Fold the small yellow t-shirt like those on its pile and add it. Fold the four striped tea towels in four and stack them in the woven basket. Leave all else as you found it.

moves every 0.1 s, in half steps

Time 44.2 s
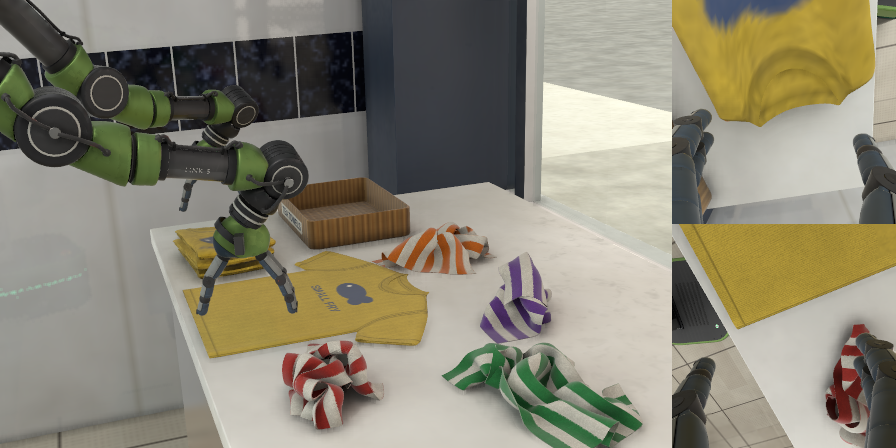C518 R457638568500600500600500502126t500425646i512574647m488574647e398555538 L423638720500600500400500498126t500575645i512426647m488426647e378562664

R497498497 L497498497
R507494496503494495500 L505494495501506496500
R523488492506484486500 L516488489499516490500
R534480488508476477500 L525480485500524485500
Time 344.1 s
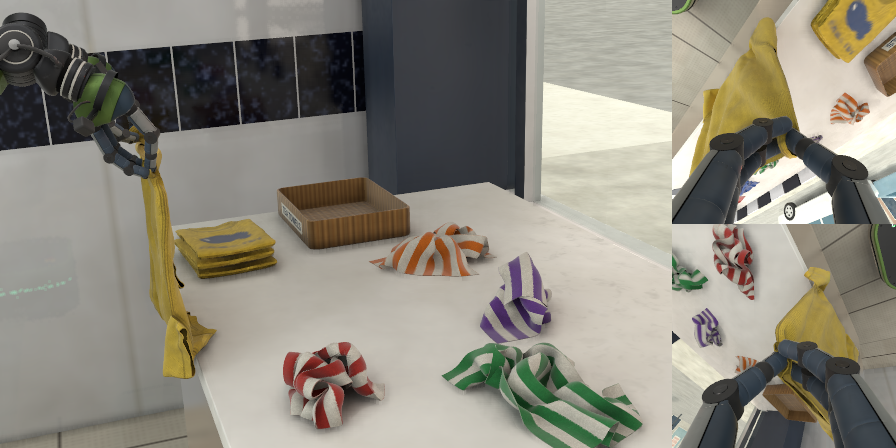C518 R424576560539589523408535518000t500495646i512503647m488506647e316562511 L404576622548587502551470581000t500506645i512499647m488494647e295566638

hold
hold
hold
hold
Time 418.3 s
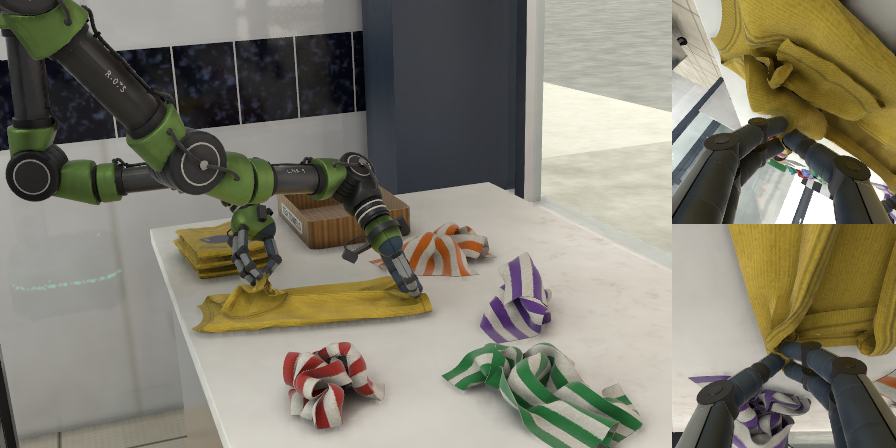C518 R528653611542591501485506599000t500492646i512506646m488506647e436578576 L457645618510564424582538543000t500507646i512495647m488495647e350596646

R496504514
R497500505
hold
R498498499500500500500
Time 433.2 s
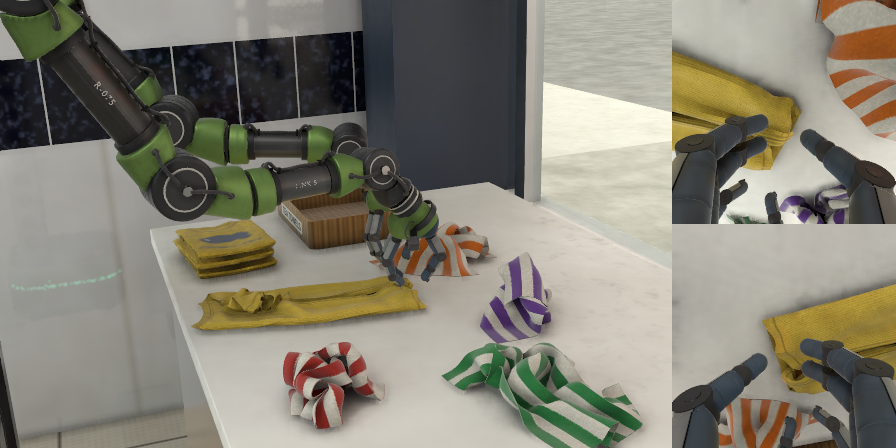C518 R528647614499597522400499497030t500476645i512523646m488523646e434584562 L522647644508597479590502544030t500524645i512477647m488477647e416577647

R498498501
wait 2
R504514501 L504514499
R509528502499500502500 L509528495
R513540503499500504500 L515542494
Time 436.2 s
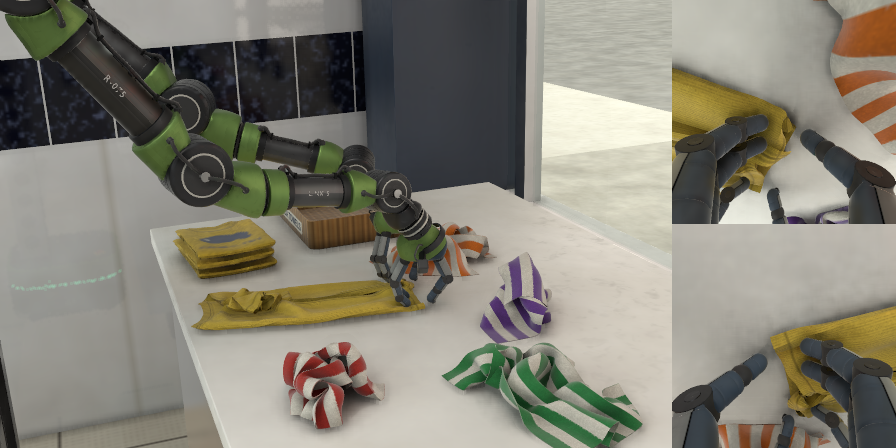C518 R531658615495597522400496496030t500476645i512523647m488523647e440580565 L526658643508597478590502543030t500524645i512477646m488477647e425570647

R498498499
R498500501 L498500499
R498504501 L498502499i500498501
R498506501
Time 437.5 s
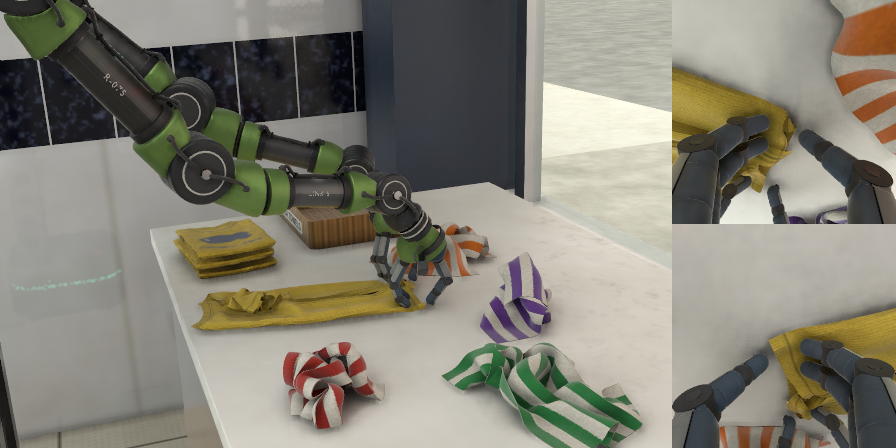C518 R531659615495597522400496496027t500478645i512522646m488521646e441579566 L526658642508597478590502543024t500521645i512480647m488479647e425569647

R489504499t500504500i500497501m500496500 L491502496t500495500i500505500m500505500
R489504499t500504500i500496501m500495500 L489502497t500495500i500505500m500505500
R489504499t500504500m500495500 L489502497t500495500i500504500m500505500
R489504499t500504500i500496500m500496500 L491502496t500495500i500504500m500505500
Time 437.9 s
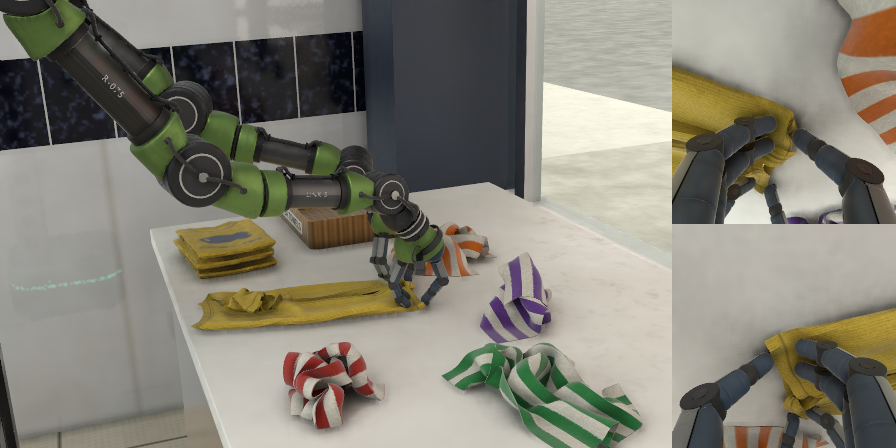C518 R530659615495597522400496496017t500482645i512518646m488516646e440580565 L524658642508597478590502543013t500515646i512485646m488485647e424571647

R487506499t500504500i500496500m500496500 L491502496t500495500i500504501m500505500
R487504499t500504500i500496500m500496500 L491502496t500495500m500505500
R487504499t500504501i500497501m500496501 L489504497t500495500i500504501m500505500
R489504499t500504500i500497501m500496500 L488504495t500495500i500504500m500505500
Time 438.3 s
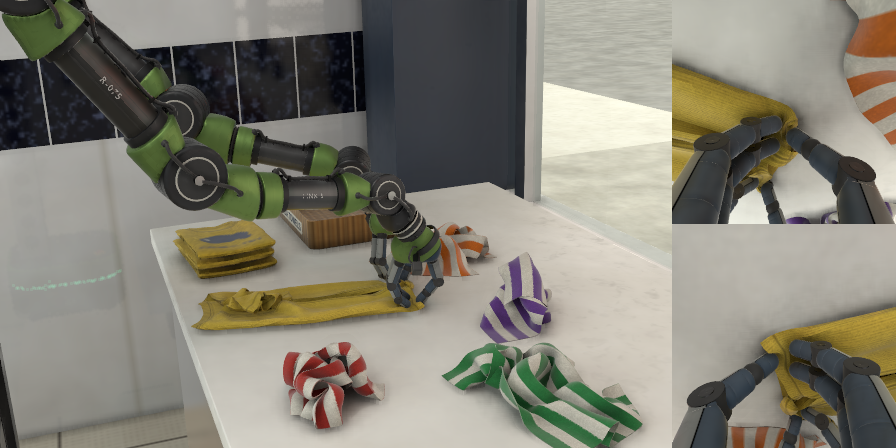C518 R528659615495597522400496496008t500487646i512513646m488511646e439581565 L523658641509597478590502543003t500510646i512490646m488490647e422572646

R489504499t500505500i500497501m500496500 L488504495t500495500i500504500m500506500
R489506499t500505500i500497501m500496500 L489504497t500495500i500504501m500506500
R490506501t500505500i500497501m500496501 L491504498t500494500i500504501m500506500
Rt500505500i500497501m500496501 Lt500498499i500504500m500507499
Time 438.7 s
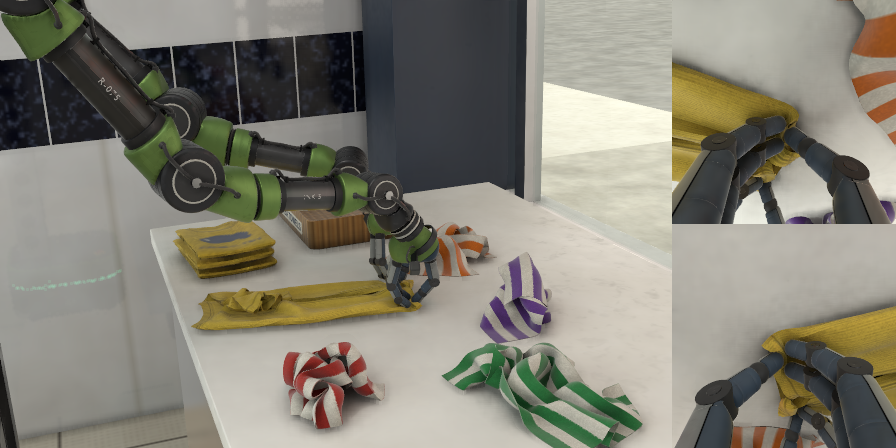C518 R527659615496597522400496496000t500492646i512509646m488506647e437582564 L523658641509597478590501543000t500509647i512493647m488494648e420574646

R494506500t500506499i500496500m500495500 L493506498i500506500
Rt500506500i500496501m500495500 Lt500488495i500506497m500508496
R496506499t500506499m500495499 L496506499t500479490i500512494m500514493
Rt500508496i500496498m500494497 Lt500471484i500518490m500520489
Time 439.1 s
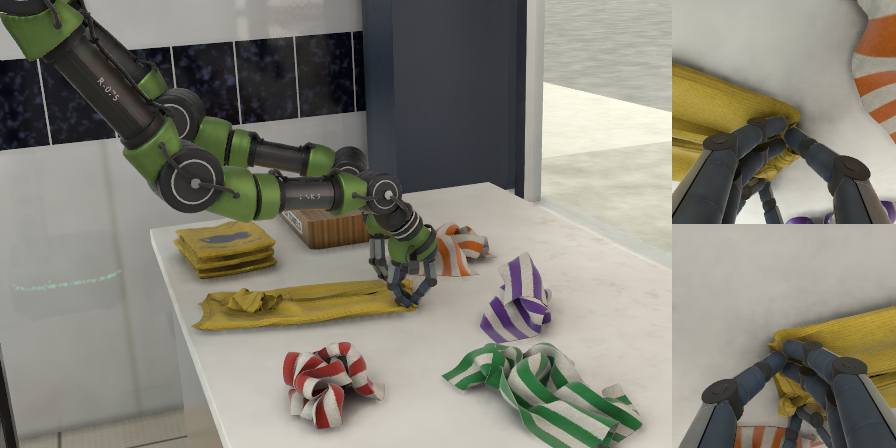C518 R527658615496597522400496496000t500493647i512507647m488504648e437582564 L522658641509597478590501543000t500509647i512494646m488495648e420574646

Rt500518490i500488494m500486493 Lt500471483m500521488
Rt500526484i500481490m500480489
Rt500526484i500480491m500480489
hold
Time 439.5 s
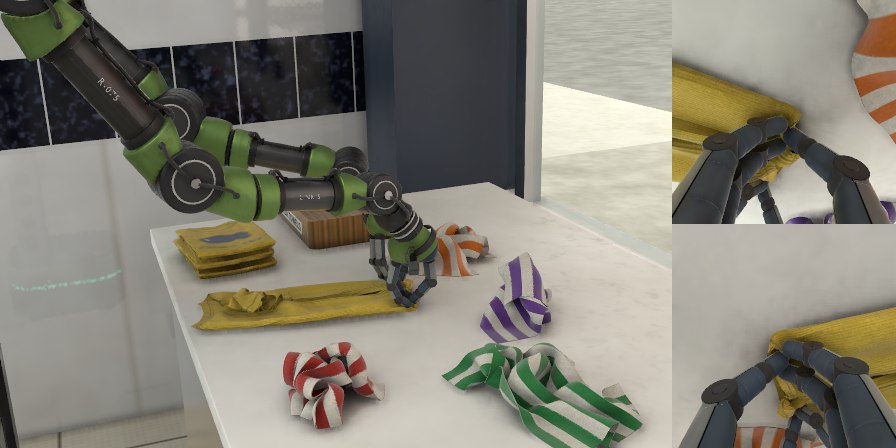C518 R527659615496597522400496496000t500496645i512507646m488500645e437582564 L522658641509597478590502543000t500508647i512495646m488496647e420574646

Rm500483491
R496502499500502500500 L496502499
R489488499500502494500 L489490499500498500500
R481472497501504487500 L483474499501498498500
R472456496503504482500 L474460497501496496500
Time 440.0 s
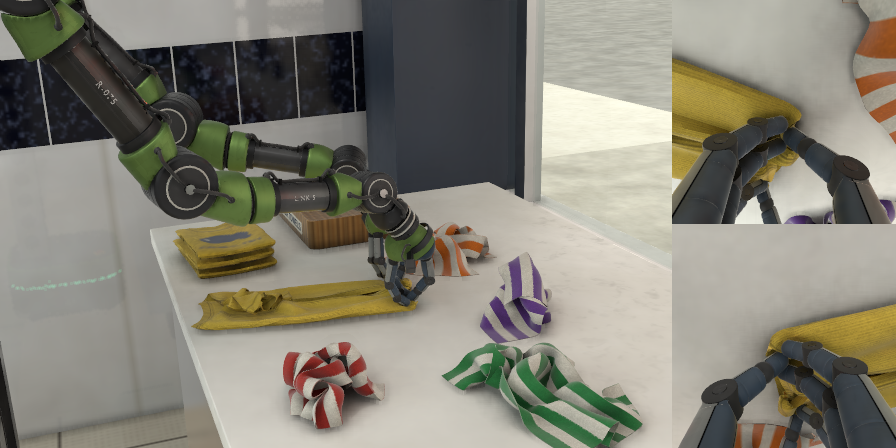C518 R526657615499598522400500497000t500496645i512506646m488499646e434584563 L521657641509597479590501544000t500508646i512495646m488496647e418576646

R465446495503506481500 L468450497502498491500
R459446495503506482500 L461448494502498491500
R457448496502504485500 L457450494502498491500
R457452494501502489500 L457452494502498491500
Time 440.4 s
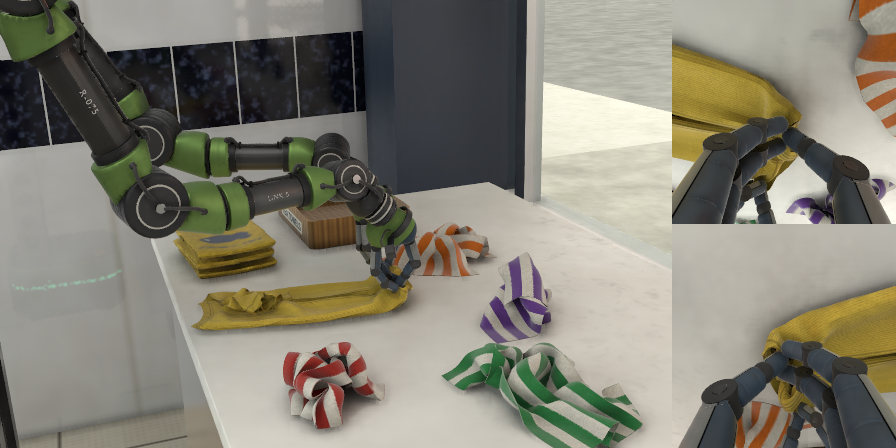C518 R520649614509597524400509500000t500496645i512506646m488499645e423590559 L516649640514597480589496545000t500508646i512495646m488496647e408583645

R459456495502502491500 L457456494502498491500t500473484
R467466495500502494500 L467466495500498492500
hold
R489490499 L489490499
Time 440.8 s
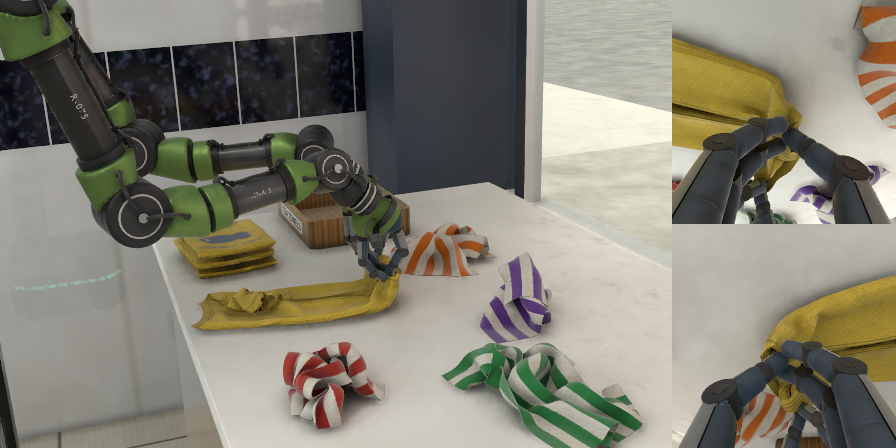C518 R516644613513596524401513501000t500496645i512506646m488499645e417592556 L511644639518596480589493546000t500508646i512495646m488496647e399588645

L496496501500500500500
L498498501
hold
hold
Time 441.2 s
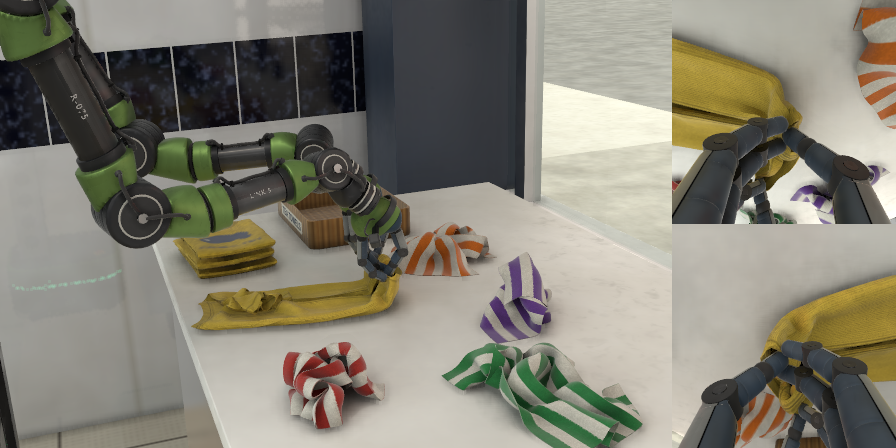C518 R516644614512596524401513501000t500496645i512506646m488499645e417592556 L511644639518596480589493546000t500508646i512495646m488496647e399588645

hold
hold
hold
hold
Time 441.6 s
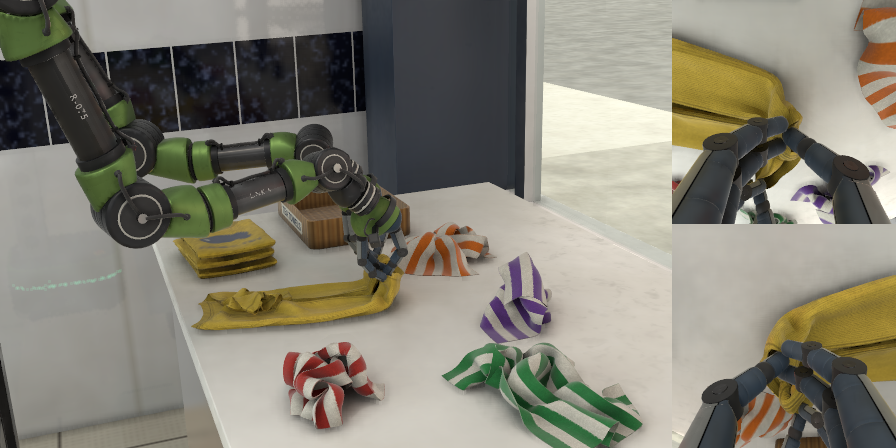C518 R516644613513596524401513501000t500496645i512506646m488499645e417592556 L511644639518596480589493546000t500508646i512495646m488496647e399588645

hold
hold
hold
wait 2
Rt500523486
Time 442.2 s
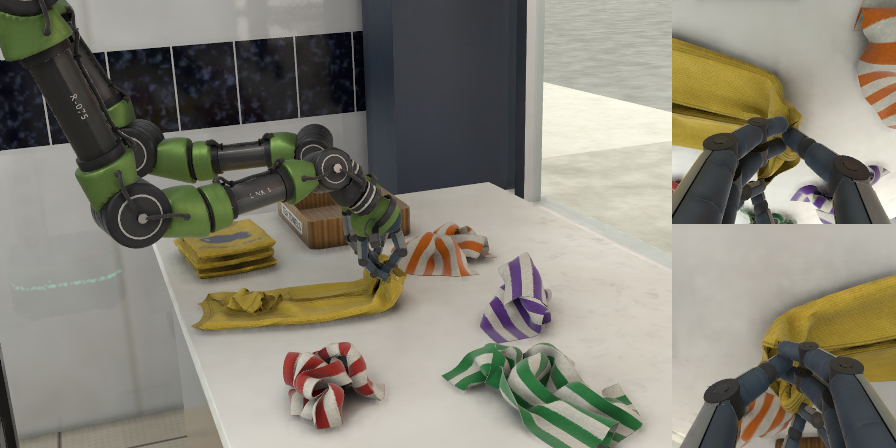C518 R516644613512596524401513501000t500500644i512503645m488499646e417592556 L511644639518596480589493546000t500508646i512495646m488496647e399588645

hold
Ri500485492
hold
Rt500499500i500501500m500502500
hold
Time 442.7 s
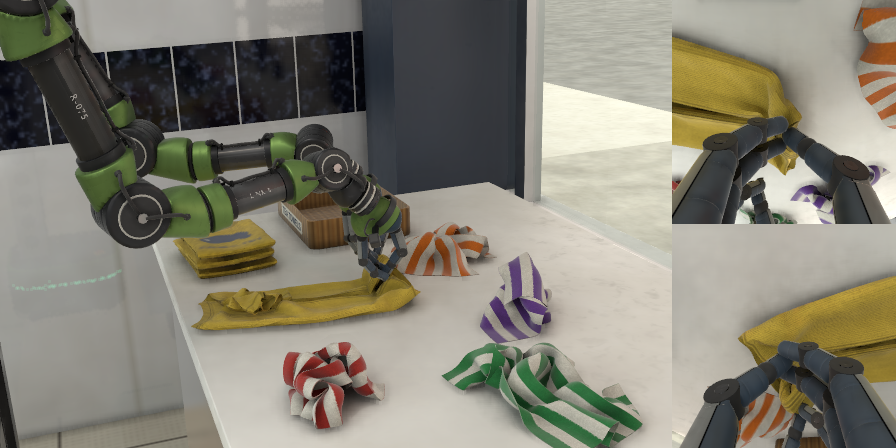C518 R516644613512596524401513501000t500498644i512504646m488501646e417592556 L511644639518596480589493546000t500507646i512495646m488496647e399588645

Rt500502499i500498499m500500499
Rt500512494i500490496m500491495
Rt500510494i500492496m500493496
Rt500503498i500497499m500498499
Rt500498500i500501500m500502500
Rt500498501m500502501
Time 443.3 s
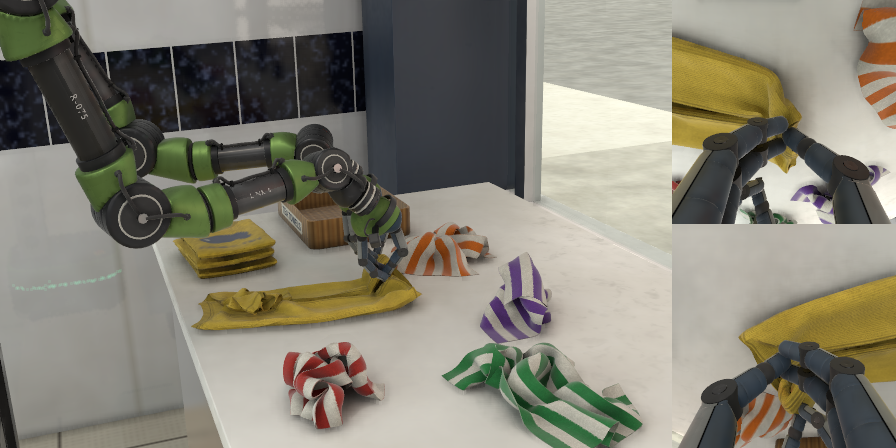C518 R516644613512596524401513501000t500497644i512505646m488502646e417592556 L511644639518596480589493546000t500507646i512495646m488496647e399588645

Rt500499500
Rt500499500
Rm500502500
Rt500499500
Rt500499500
hold
Rt500498500m500502501
hold
hold
Rm500503501
hold
Rt500498500
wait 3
Ri500499500
R496496499t500506498i500495498m500496498 L494496500
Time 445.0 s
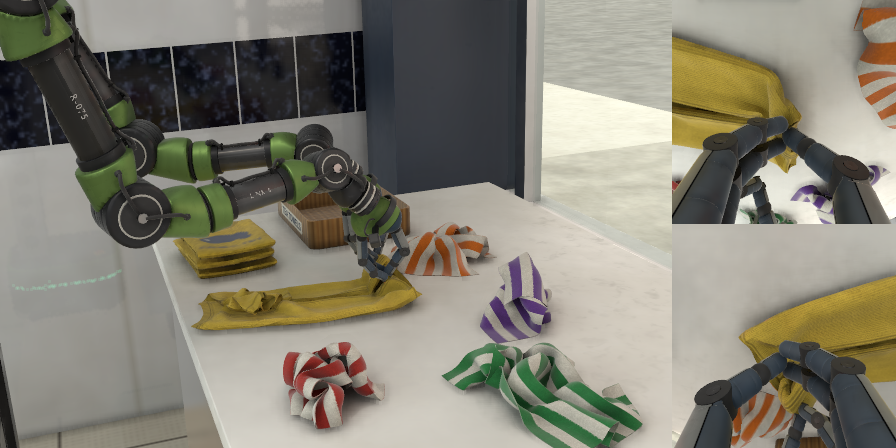C518 R516644613512596524401513501000t500494643i512504645m488505646e417592556 L511644639518596480589493546000t500507646i512495646m488496647e399588645

R479486498501500496500t500514493i500489495m500488495 L479486498501500496500
R457474496502500491500t500516491i500487494m500486493 L457474496500498492500
R440464492501502489500t500508496i500493497m500493497 L442464494501498489500
R431458492503502487500t500501500i500499500m500499500 L431458492501498487500
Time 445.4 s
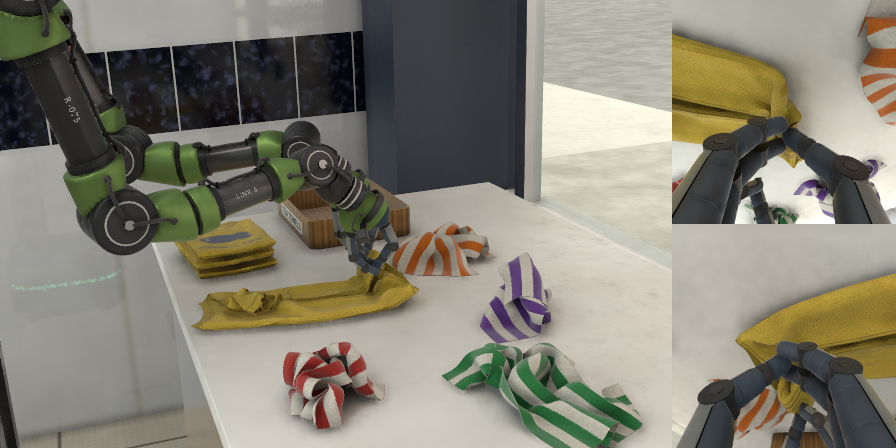C518 R510640613517596524401517502000t500498642i512502645m488503645e411594554 L505640639522596481588489546000t500507646i512495646m488496647e392590645

R429456491503502487500t500497502i500502501m500502501 L431456491503498487500
R431458492503502489500 L431458491501498489500
R429464493501502489500 L431464491501498489500
R427472492501502489500t500499500 L427472492501498489500
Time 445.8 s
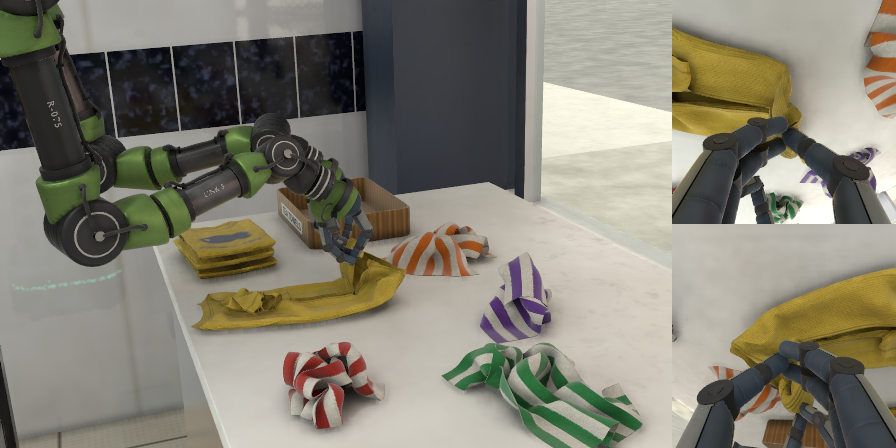C518 R500634612523594525403523503000t500495643i512504646m488504646e401596548 L495634637528594482586483547000t500507646i512495646m488496647e380594645

R423478491501502489500 L423478491501498489500
R420480489503502487500 L421480491503498487500
R420480489503502487500 L420480489503496487500
R420482489503502487500 L420482489501496487500
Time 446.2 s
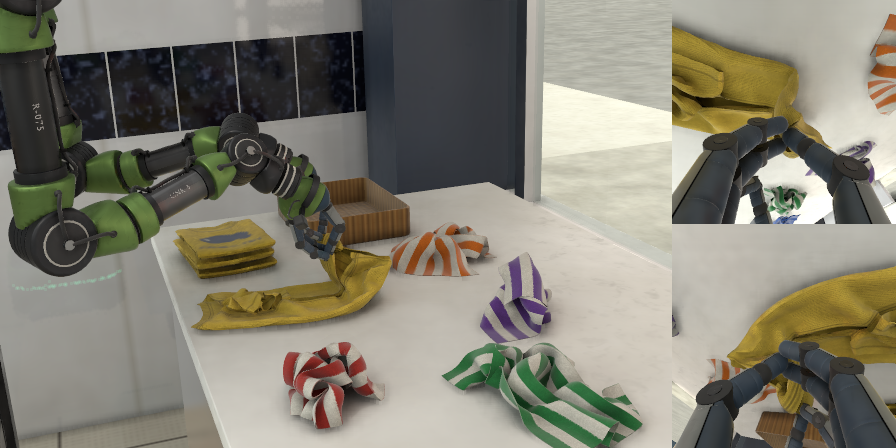C518 R488631610530592526405530505000t500495643i512504646m488504646e391597541 L483631636535592483584477548000t500507646i512495646m488496647e366597646

R421488491501504489500 L421488491501496489500
R421496491501504489500m500499500 L421494491501498489500
R421502491501504489500i500499500 L421500491501498489500
R420506489501502489500t500500501 L420504489501498487500
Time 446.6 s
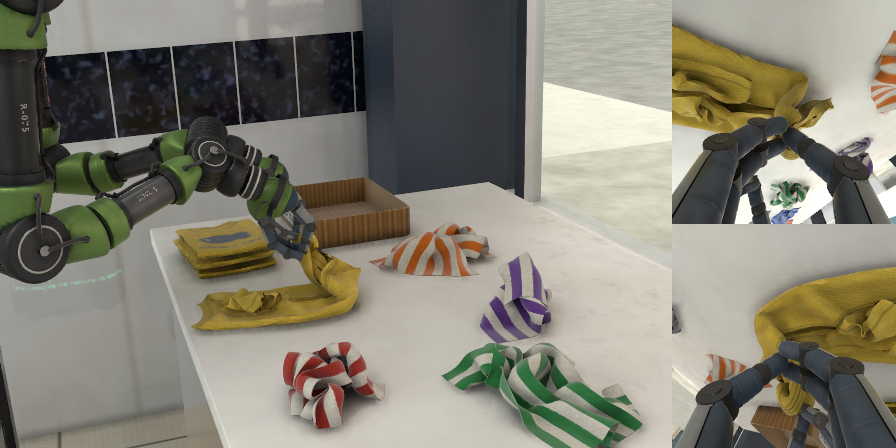C518 R476630609536590525407535507000t500495643i512504646m488504646e384596532 L471630635541590484582472550000t500507646i512495646m488496647e351597648

R420506489501502489500 L420506489503498487500
R420508489503502487500 L418506490503498487500
R420514489503502487500 L420512489503498487500
R423520491503502489500 L423518491501498489500
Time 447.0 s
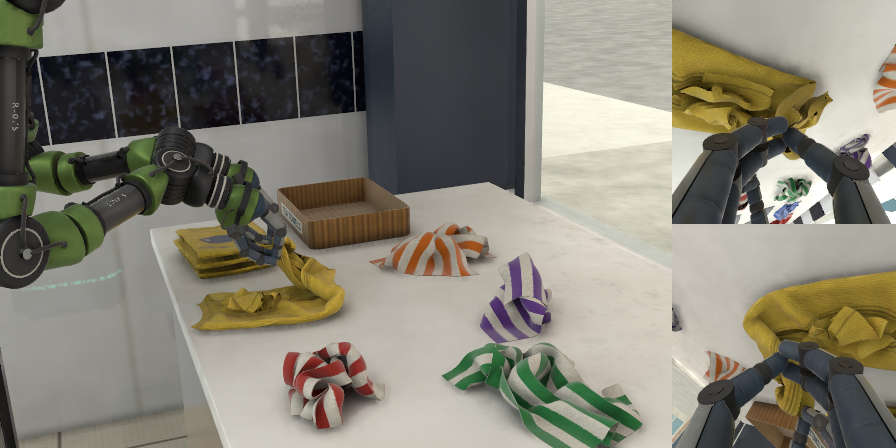C518 R464632607542587526409542508000t500495644i512504646m488504646e379594522 L459631633547587486579465550000t500507646i512495646m488496647e337594652

R424524490501502489500 L424526490501498489500
R427528492501502489500t500501500m500498500 L427530492501498489500
R427532492501502489500 L427532492501496489500
R429534491501502489500m500498499 L427534492501496487500
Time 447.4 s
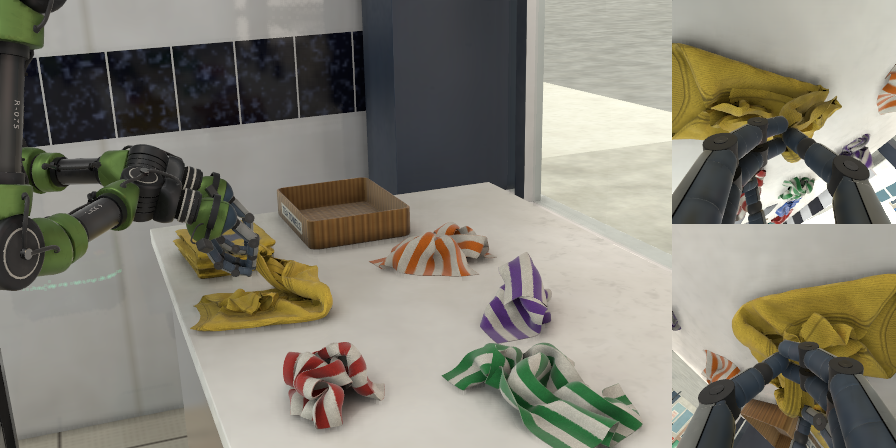C518 R452636606548584526412547510000t500496644i512504646m488504647e381592513 L448636632552584487576461551000t500507646i512495646m488496647e326590658

R433542492501502489500 L431540492501498489500
R438548493501502489500 L436548493501498489500
R442552494502502491500 L440552494502498491500
R446552494502502491500 L445552495502498491500
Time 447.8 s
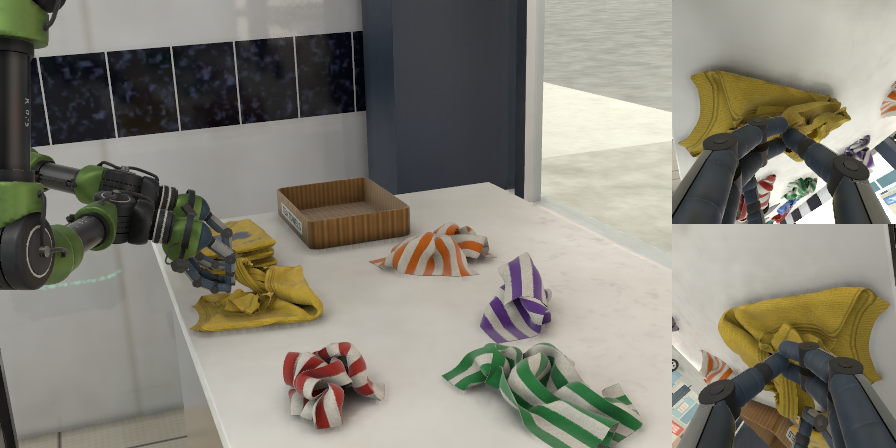C518 R443643605553581526415552511000t500496644i512504646m488504646e387591509 L438643631557581489573456552000t500507646i512495646m488496647e320586667

R461538494 L460538497
L477522498501500496500
hold
R496502499
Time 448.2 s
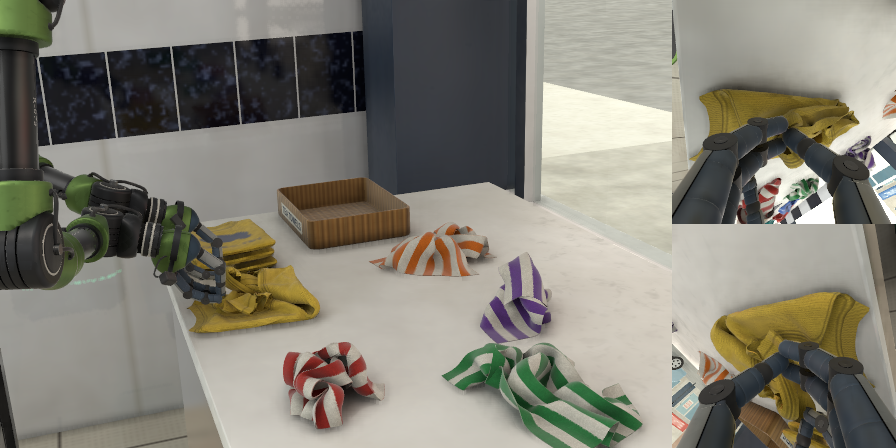C518 R439647605555580526416554512000t500496644i512504646m488504646e391591509 L434647631559580489572454552000t500507646i512495646m488496647e320585672

hold
hold
hold
hold
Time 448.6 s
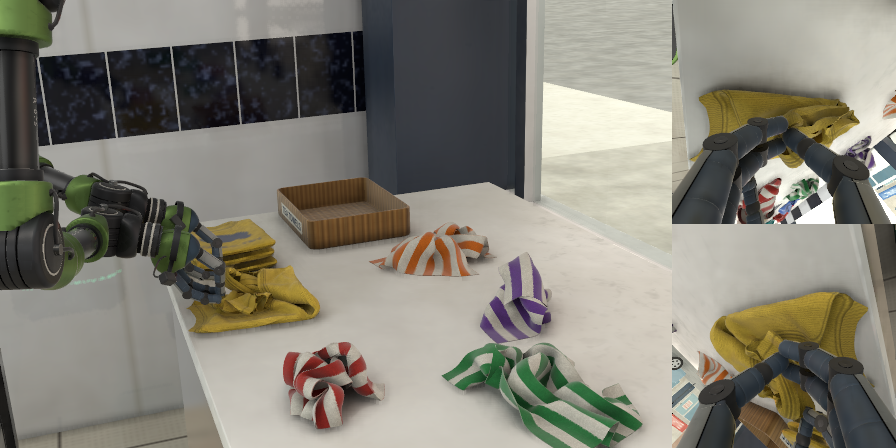C518 R439647605554580526416553512000t500496644i512504646m488504646e391591509 L434647630559580489572454552000t500507646i512495646m488496647e320585672

hold
L500500500
hold
hold
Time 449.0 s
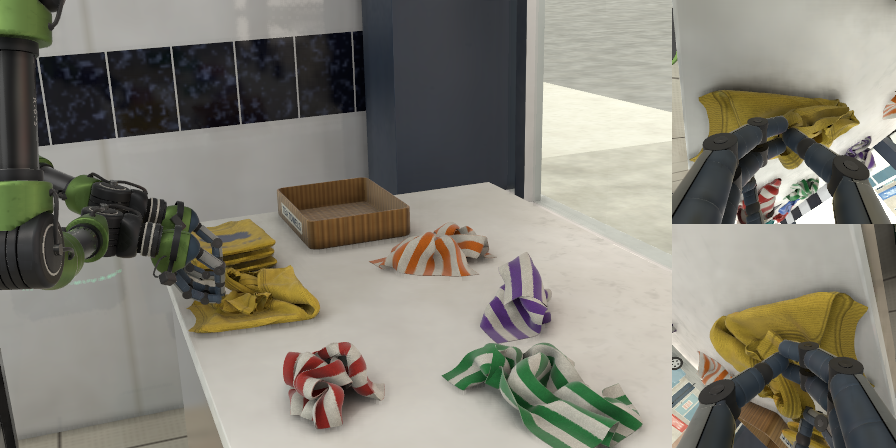C518 R439647605554580526416553512000t500496644i512504646m488504646e391591509 L434647631559580489572454552000t500507646i512495646m488496647e320585672

hold
hold
hold
L499500498
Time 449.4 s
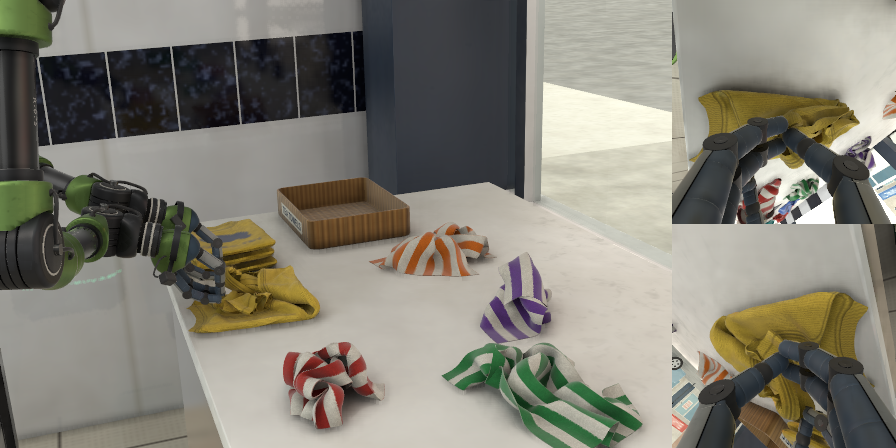C518 R439647605554580526416553512000t500496644i512504646m488504646e391591509 L434647631559580489572454552000t500507646i512495646m488496647e320585672

Rm500498499
Rt500501500
hold
hold
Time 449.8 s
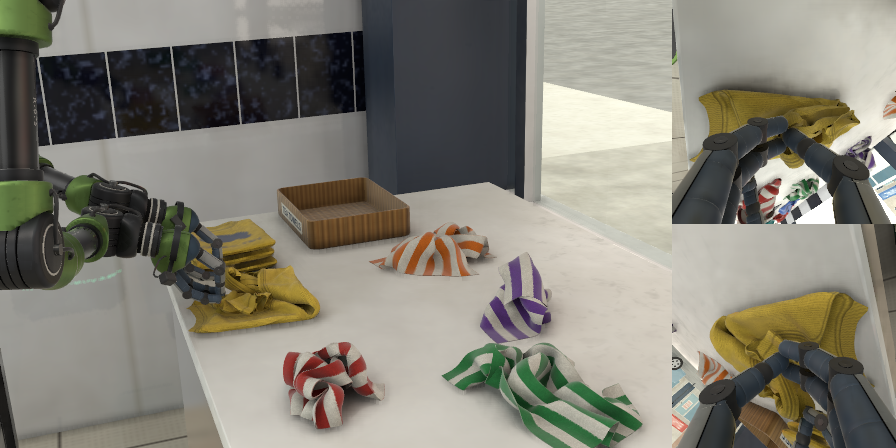C518 R439647605554580526416553512000t500496644i512504646m488504646e391591509 L434647630559580489572454552000t500507646i512495646m488496647e320585672

hold
hold
hold
hold
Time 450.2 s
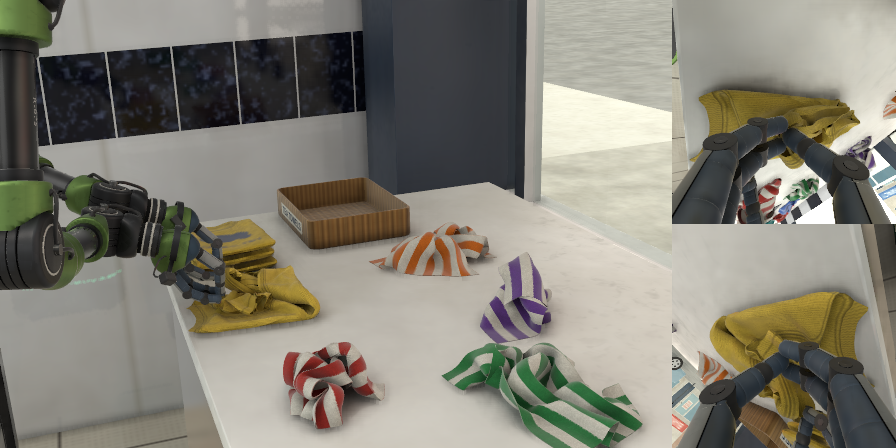C518 R439647605554580526416553512000t500496644i512504646m488504646e391591509 L434647630559580489572454552000t500507646i512495646m488496647e320585672

hold
hold
hold
hold
hold
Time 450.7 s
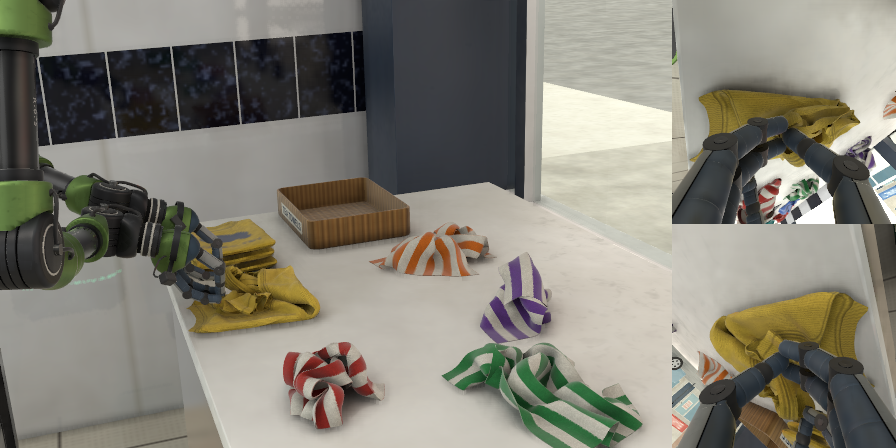C518 R439647605554580526416553512000t500496644i512504646m488504646e391591509 L434647630559580489572454552000t500507646i512495646m488496647e320585672

hold
hold
hold
hold
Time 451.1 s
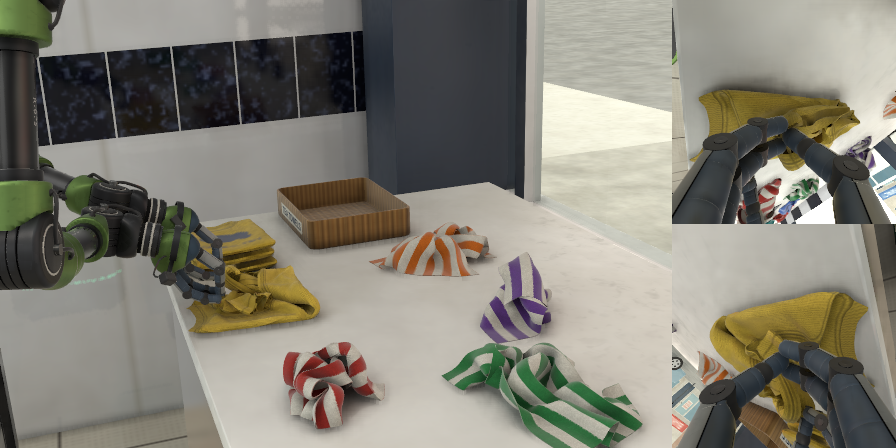C518 R439647605554580526416553512000t500496644i512504646m488504646e391591509 L434647630559580489572454552000t500507646i512495646m488496647e320585672

hold
hold
hold
hold
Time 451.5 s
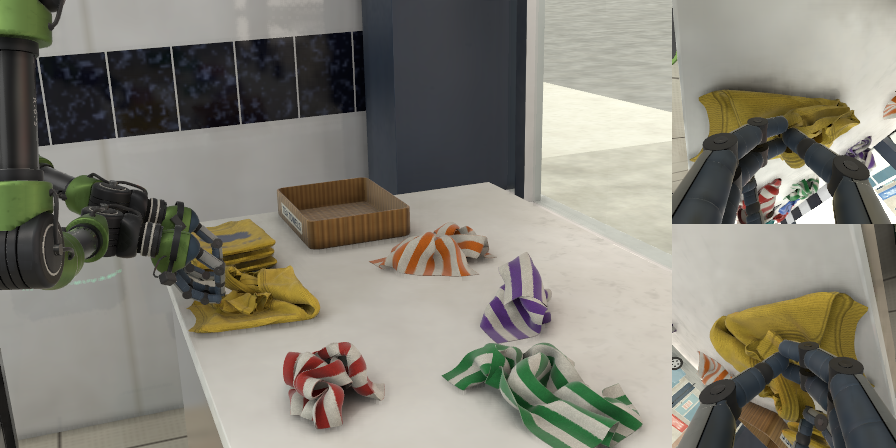C518 R439647605554580526416553512000t500496644i512504646m488504646e391591509 L434647630559580489572454552000t500507646i512495646m488496647e320585672

hold
hold
hold
hold
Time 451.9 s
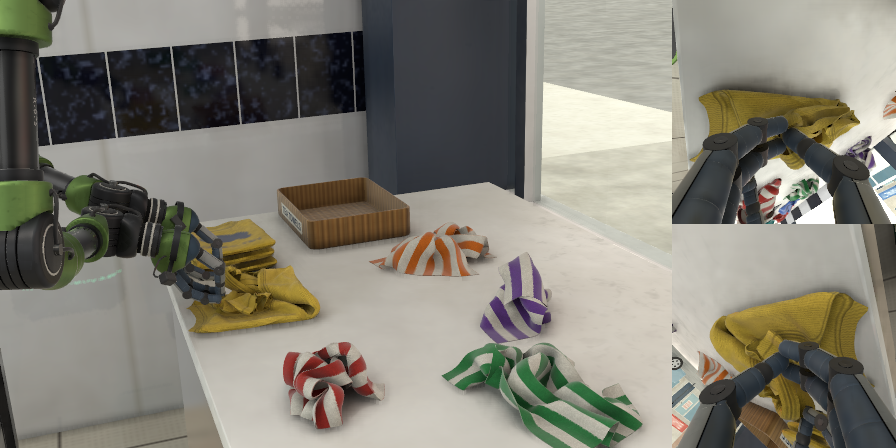C518 R439647605554580526416553512000t500496644i512504646m488504646e391591509 L434647630559580489572454552000t500507646i512495646m488496647e320585672

hold
hold
hold
hold
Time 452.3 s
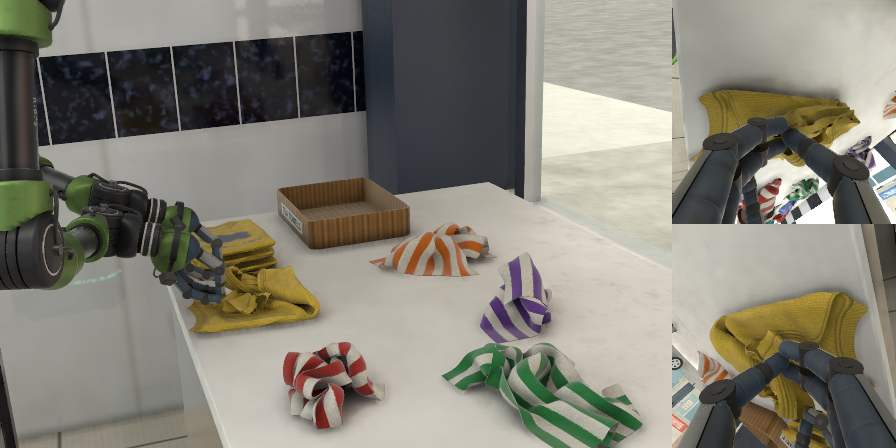C518 R439647605554580526416553512000t500496644i512504646m488504646e391591509 L434647630559580489572454552000t500507646i512495646m488496647e320585672

hold
hold
hold
hold
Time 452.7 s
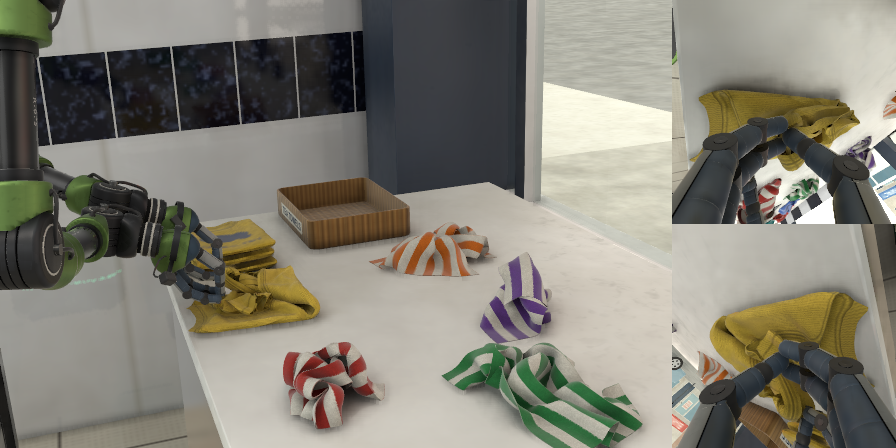C518 R439647605554580526416553512000t500496644i512504646m488504646e391591509 L434647630559580489572454552000t500507646i512495646m488496647e320585672

hold
hold
hold
hold
hold
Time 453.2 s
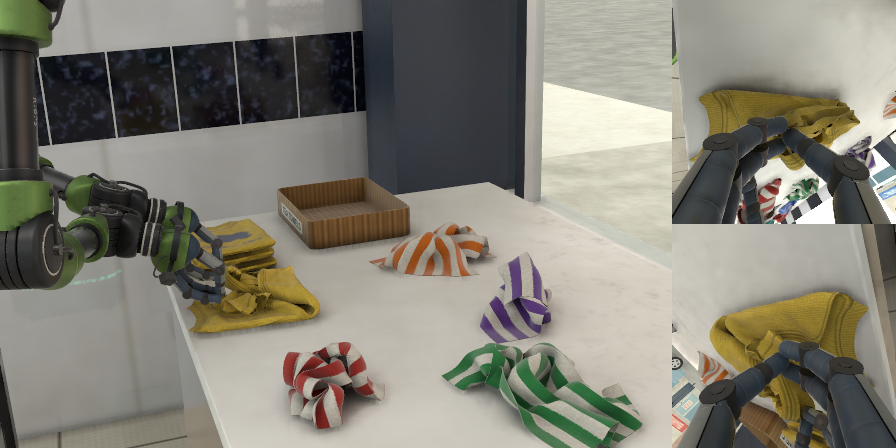C518 R439647605554580526416553512000t500496644i512504646m488504646e391591509 L434647630559580489572454552000t500507646i512495646m488496647e320585672

hold
R512488505505506511500i500500499 L500500500489498505500
R524476512510510522500t500494501i500506500m500504500 L501500502476496509500
R534464517516514533500t500482502i500514501m500514501 L501500502466496514500
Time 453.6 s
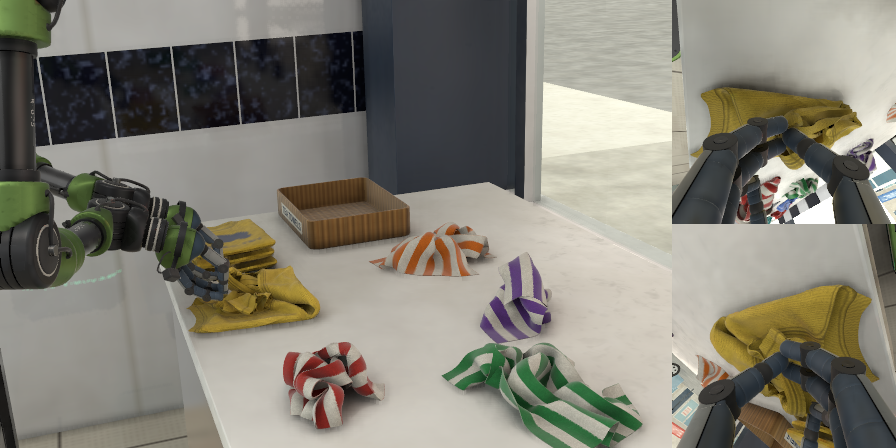C518 R441645606550583527413547516000t500494644i512506646m488505646e389591509 L434647630557581485573460556000t500507646i512495646m488496647e319585671

R538460518519516536500t500480501i500519501m500518500 L501498502463494515500
R540458518519516536500t500479500i500520500m500520500 L501498502461494515500
R541458520519516536500i500514500m500515500 L501498502461494515500
R545464535516518535500 L501498502462496513500
